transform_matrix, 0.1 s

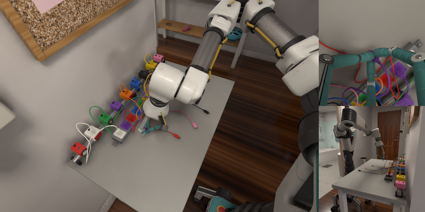R 505 -80 79, 25 6 -97, 94 25 25, 4, tips 0 -2 198, 10 4 199, -11 4 199. Base. Camera 277 201 681, 32 -53 -79, -88 -47 -4
matrix: -0.254 0.936 0.245 0.505 0.967 0.246 0.062 -0.080 -0.002 0.253 -0.968 0.079; gripper: 0.004; thumb: 0.000 -0.002 0.198; index: 0.010 0.004 0.199; middle: -0.011 0.004 0.199
base: 0.000 0.000 0.000

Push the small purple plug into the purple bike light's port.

matrix: -0.177 0.905 0.387 0.536 0.984 0.163 0.070 -0.056 0.000 0.393 -0.920 0.064; gripper: 0.000; thumb: 0.000 0.000 0.197; index: -0.005 0.001 0.193; middle: 0.002 0.001 0.195
